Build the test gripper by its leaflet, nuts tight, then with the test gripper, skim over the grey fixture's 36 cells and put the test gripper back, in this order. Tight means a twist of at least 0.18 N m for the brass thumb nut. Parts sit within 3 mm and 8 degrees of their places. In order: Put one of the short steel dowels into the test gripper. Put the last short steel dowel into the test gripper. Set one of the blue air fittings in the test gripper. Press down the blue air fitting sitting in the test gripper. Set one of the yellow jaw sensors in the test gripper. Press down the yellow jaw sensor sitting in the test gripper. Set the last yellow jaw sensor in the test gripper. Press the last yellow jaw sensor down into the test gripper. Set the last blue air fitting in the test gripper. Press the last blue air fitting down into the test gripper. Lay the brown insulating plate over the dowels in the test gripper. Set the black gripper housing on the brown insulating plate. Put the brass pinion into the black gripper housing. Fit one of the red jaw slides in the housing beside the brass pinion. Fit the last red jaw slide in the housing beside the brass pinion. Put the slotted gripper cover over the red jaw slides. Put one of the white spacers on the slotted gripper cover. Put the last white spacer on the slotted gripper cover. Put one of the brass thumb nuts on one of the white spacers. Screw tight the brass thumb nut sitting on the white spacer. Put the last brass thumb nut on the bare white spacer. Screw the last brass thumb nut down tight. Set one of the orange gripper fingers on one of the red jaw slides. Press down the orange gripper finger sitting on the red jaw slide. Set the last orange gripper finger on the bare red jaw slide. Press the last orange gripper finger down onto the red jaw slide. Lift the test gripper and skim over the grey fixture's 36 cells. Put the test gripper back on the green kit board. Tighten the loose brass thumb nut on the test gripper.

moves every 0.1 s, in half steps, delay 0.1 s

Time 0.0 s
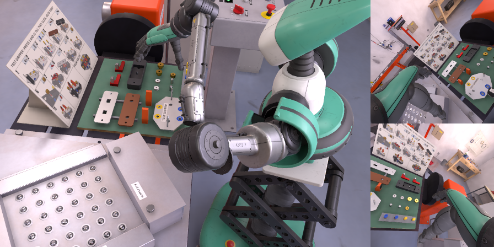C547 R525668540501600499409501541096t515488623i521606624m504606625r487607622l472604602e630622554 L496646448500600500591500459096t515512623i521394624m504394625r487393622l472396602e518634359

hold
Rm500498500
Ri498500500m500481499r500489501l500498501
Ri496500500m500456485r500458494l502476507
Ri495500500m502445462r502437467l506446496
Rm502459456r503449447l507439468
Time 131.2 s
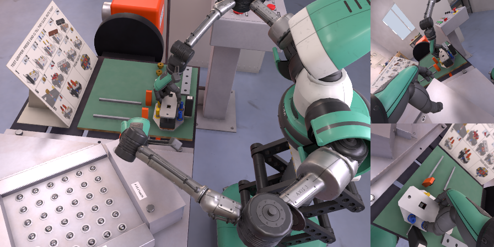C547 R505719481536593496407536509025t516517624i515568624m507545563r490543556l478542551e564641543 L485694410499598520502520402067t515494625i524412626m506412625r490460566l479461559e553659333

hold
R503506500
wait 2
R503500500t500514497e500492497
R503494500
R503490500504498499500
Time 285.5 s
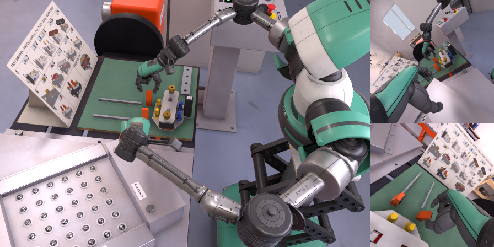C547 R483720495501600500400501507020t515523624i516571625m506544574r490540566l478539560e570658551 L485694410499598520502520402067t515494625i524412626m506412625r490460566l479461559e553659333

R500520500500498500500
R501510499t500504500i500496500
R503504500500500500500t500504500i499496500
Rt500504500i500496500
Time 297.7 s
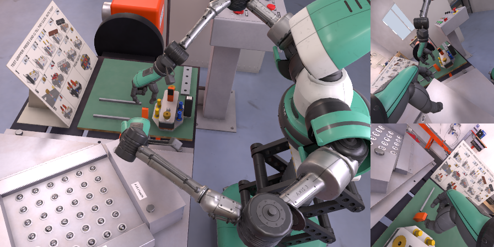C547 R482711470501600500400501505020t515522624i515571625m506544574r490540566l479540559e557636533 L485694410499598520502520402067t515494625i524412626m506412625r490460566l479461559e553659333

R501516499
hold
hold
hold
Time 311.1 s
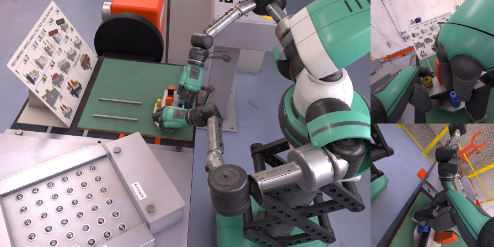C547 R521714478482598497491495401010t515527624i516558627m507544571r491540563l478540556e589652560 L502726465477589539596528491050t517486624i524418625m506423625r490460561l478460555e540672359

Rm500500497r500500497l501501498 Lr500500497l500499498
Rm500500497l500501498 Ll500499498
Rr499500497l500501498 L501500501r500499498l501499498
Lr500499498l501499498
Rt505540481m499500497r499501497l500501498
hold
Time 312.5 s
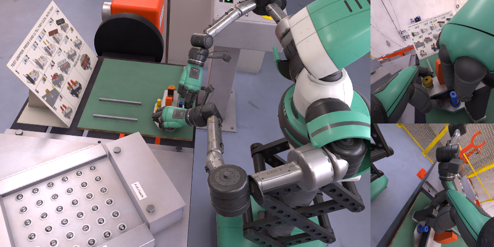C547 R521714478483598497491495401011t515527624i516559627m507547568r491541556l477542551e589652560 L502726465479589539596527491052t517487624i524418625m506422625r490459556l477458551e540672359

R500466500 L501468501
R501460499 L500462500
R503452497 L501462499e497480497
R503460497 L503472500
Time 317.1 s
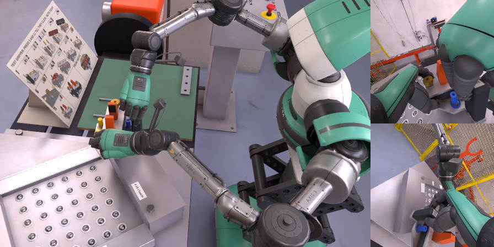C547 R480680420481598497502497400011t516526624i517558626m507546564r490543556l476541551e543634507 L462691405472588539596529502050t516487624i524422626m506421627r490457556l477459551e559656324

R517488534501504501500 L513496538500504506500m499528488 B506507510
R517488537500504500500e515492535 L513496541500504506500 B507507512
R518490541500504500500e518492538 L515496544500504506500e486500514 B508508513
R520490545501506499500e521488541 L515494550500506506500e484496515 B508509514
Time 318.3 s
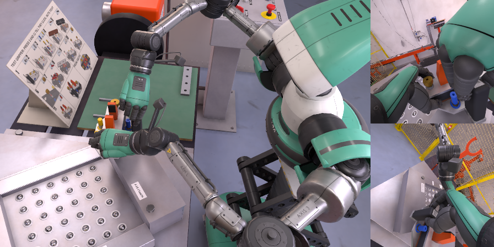C547 R480680420480598497502498400011t516526624i517558626m507546564r490543556l476541551e536632513 L462692405473588538596529502051t516487624i523420626m505422627r490457556l477459551e549655316

R527488564501506499500 L521494569500508506500e474500534 B512512520
R525490565501508499500 L519496571500508506500e474500534 B512513520
R527492564501508501500e544510550 L519496568500508506500e476502532 B512513520
R528490562501508501500e545512548 L521496567501506507500e477504534 B512512520
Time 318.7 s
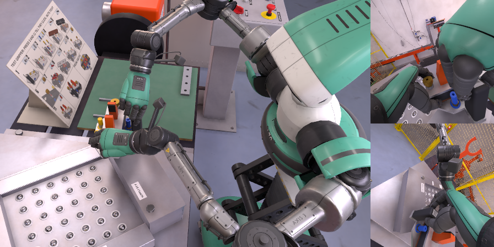C547 R480680420481598497501497400011t516526624i517558626m507546564r490543556l476541551e534635514 L462692406473588539596529501051t516487624i523420626m505422627r490457556l477459551e545655313

R527488561501506499500e542516545 L521494567501506507500e477502534 B511512519
R528490562501506499500e542520543 L521496567500508506500 B511512519
R527490561500508500500 L520496565500508506500 B511512519
R525490557501508501500 L517494562500506506500 B511511518
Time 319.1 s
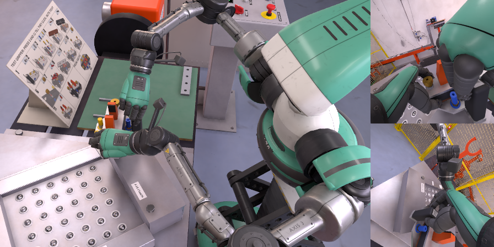C547 R480680420481598497502497400011t516526624i517558626m507546564r490543556l476541551e534640514 L463692405473588539596529501051t516488624i523420626m505422627r490457556l477459551e542655311

R524492555503506500500 L518498561500506506500 B511511518
R524490555501506499500 L518496558500506506500 B510511517
R522490551501506499500 L517496554500506506500 B509510516
R524490547503504500500 L517496551499506507500e484498530 B509509515
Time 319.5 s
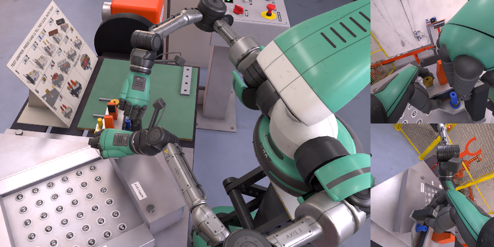C547 R480680420481598497501497400011t515526624i517558626m507546564r490543556l476541551e534648513 L462691405473588539596529502051t516487624i524422626m505422627r490457556l477459551e540656310

R522490545503504500500 L515496550499504507500e486496528 B509509514
R518490541500504500500 L513498547500504506500e486500528 B508508513
R517492537500504500500i508458473m499499499 L511496540500504506500m500528487 B507507512
R517490534503504500500 L513496535500504506500 B506507511
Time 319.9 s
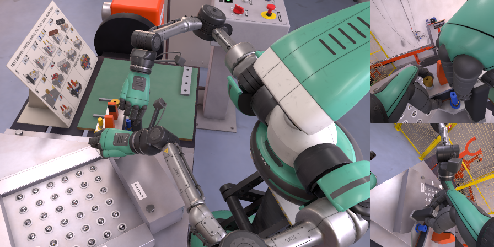C547 R480680420480598496502497400011t515526624i517558626m507546564r490543556l476541551e534655511 L462692405473588539596529502051t516488624i523421626m505422627r490457556l477459551e538655309

R517490528503504500500 L513494533 B506506509
R515490524 L510496527500502506500 B505505508
R513490521 L507496521i498524494m500528487 B504504507
R510490516500502500500 L507498518499502507500i498527494m500527488 B503503505
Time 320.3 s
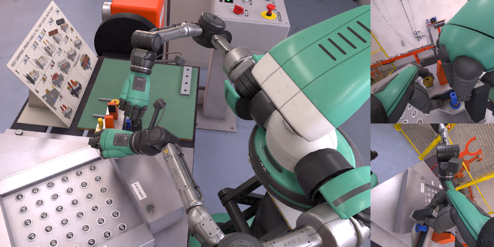C547 R480680420480598497502497400010t515526624i517558626m507545564r490543556l476541551e534659508 L462691405473588539596529502051t516488624i523421626m505422626r490457556l477459551e537656308

R510490510 L507496513 B502502503
R507490507 L506496509 B501502502
L504496504500500506500
R504490499
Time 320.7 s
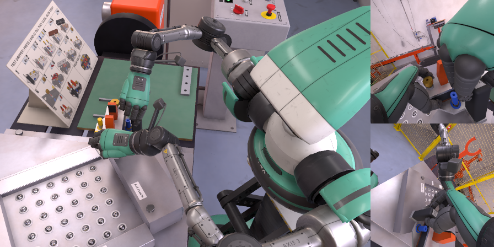C547 R480680420481598497502497400010t515526624i517558626m507545564r490543556l476541551e534661507 L462691405472588539596529502052t517488624i523419626m506423626r490457556l477459551e537656308

hold
hold
hold
hold
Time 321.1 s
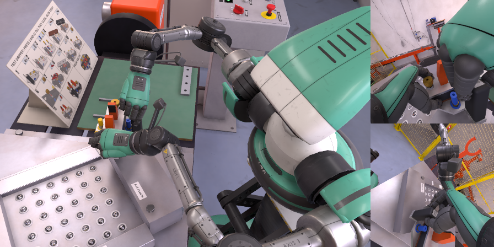C547 R480680420481598497502497400010t515526624i517558626m507545563r490543556l476541551e534661507 L462691405472588539596529501051t516488624i523422626m506422626r490457556l477459551e537656308

R499490496 L499496496500498500500
R490490493500496500500 L493496490
R477492486500492500500 L480496483500494506500
R466492480501490501500 L469496474500488506500
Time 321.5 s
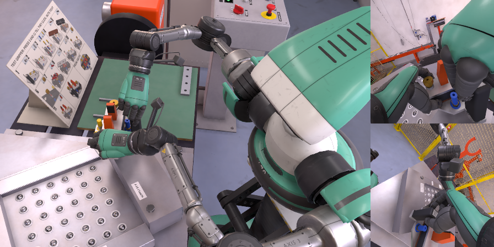C547 R478680419481598496503496400010t516526624i517558626m507545563r490543556l476541551e532659506 L461691404474588539596527502051t516488624i523421626m506423626r490457556l477459551e537656309

R455490474503484503500 L461494466500484506500
R446490471500480503500 L456494462500480508500e499500504
R441492471500476503500 L455496460500476508500e497498508
R439492473501476504500 L454496462499474507500
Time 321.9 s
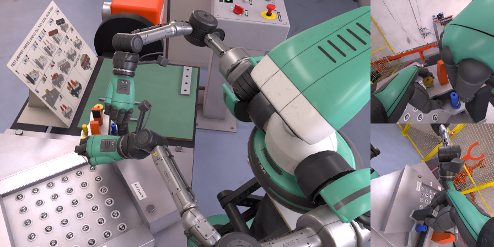C547 R467680414481598494515497401010t516526624i517558626m507545563r490543556l476541551e522649500 L452691397468588535595528515052t516488624i523419626m506423626r490457556l477459551e536656310

R441494474501474504500 L455500463499474507500
R445502476500474503500 L458508466500476508500
R459524484500476503500 L472530474499476507500
R476546496503478503500e476498476 L489550486499476507500e493524521
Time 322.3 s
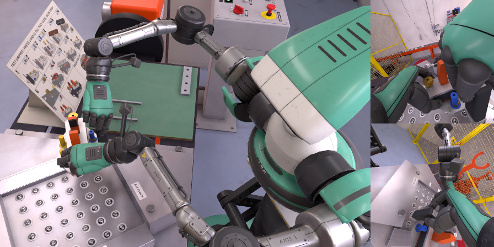C547 R454682408481598490533497406010t515526624i517558626m507545563r490543556l476541551e512644490 L442693389462588529590529531052t516488624i523420626m506423626r490457556l477459551e535659314

R494550506503482503500e489506489 L504556499499482507500e493524518
R506540509500488503500e497510500 L511546503497486508500
R510526507500492503500e501508504 L513532504t504451483m499523492
R510510504 L510518501497494506500
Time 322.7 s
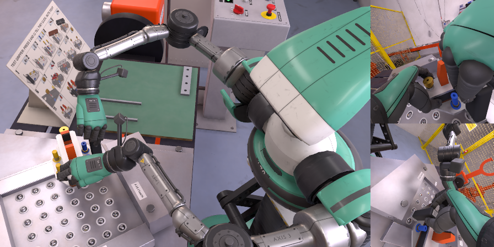C547 R451694409481597488544497410010t515526624i517558626m507545563r490543556l476541551e510646489 L442705389457587524586530542047t516487624i523424626m506424625r490457556l477459551e534663317

R508498503501498501500 L506506500
hold
Lm501524490
Li499528493
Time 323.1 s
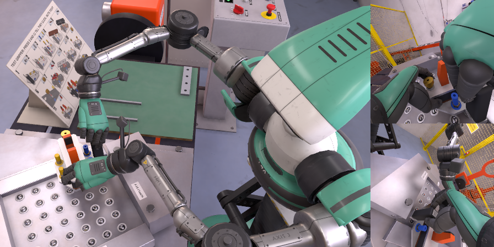C547 R451696410481597488545498411010t515526624i517558626m507545563r490543556l476541551e510647489 L442707389457587524585530543049t517487624i523420626m505425626r490457556l477459551e534664317

hold
Lt502451482m500524490
Rt503543479i507459474m499500499 Li498527493
hold
L503498500
R508496500 L507504501
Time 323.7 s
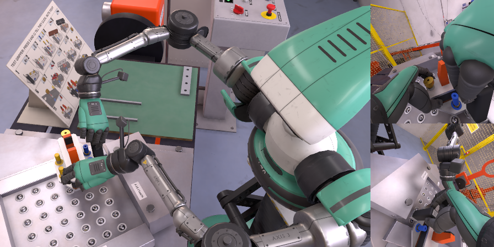C547 R451696410481597488545498411011t515526624i517558626m507546563r490543556l476541551e511647489 L442707389457587524585530543050t518488624i524421626m506424626r490457556l477459551e534664317

R513504501 L511510503
R517510503503498500500 L514518503
R520510500 L517520500500500506500
R523504486 L521512487
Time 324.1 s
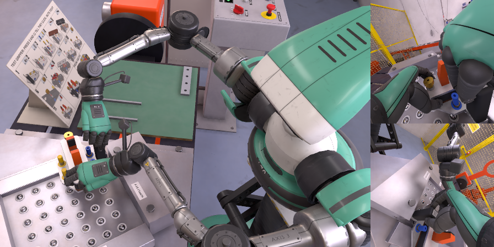C547 R454700410481598489545499411011t515526624i517558626m507546563r490543556l476541551e511648490 L444711389457587524585530543051t518488624i524421626m506424626r490457556l477459551e534666317

R526496472 L524502473
R530488459 L527496459
R533488453 L530494453e516492453
R533488453e492486489 L530494453e517490455
